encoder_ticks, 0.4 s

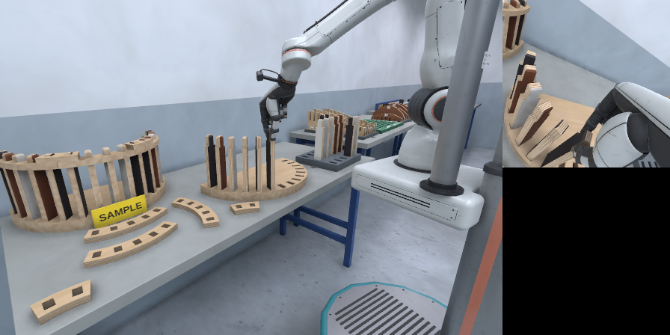R joints -51 1 124 -61 53 77, 451 314 215, 0 0 -100, 99 -16 0, 6, tips 21 47 176, 22 86 177, 10 63 89, -14 60 80, -31 59 72. Torso joints 531. Base. Camera -341 849 402, 83 -47 -31, -50 -87 -2
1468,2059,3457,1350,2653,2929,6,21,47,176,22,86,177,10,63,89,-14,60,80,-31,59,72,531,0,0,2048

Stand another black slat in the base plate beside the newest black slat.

1467,2065,3464,1342,2642,2949,0,24,73,167,26,62,168,10,63,90,-15,61,79,-30,59,72,531,0,0,2048
